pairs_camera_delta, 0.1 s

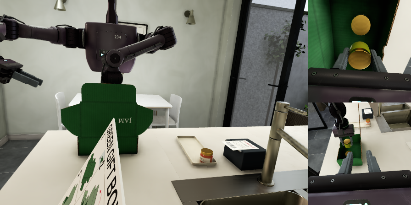R -400 -68 661, 86 43 28, 20 23 -95, 30. L -181 104 838, -6 97 23, -20 -24 95, 47. Base. Camera 388, 7 -97 -22

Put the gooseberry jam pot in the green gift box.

R: position x=+0 y=+0 z=+0 | L: position x=-1 y=+28 z=+6 rotation rx=-0.1 ry=-0.1 rz=+0.0 grip=-10 | base forward=+0 left=+0 turn_left=+0.0
